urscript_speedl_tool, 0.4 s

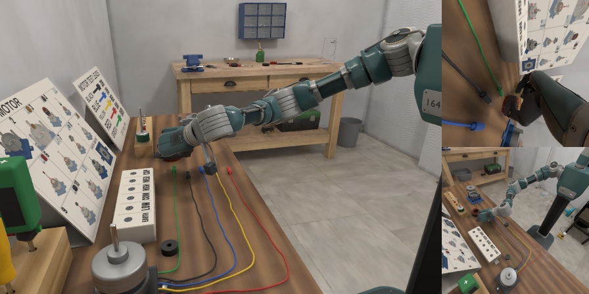R -139 358 790, -11 64 76, -99 1 -15, 9, tips 17 30 106, 18 64 107, 6 43 75, -10 40 66, -22 39 60. Base. Camera 1222, 0 38 92, 100 1 0

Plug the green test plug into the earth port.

speedl(in_tool([0.076, 0.008, 0.054, 0.00, 0.00, 0.00]), a=5)
rq_move(232)
set_thumb([0.000, 0.000, 0.000])
set_index([0.000, 0.000, 0.000])
set_middle([0.000, 0.000, 0.000])
set_ring([0.000, 0.000, 0.000])
set_little([0.000, 0.000, 0.000])
set_base([0.000, 0.000, 0.000])
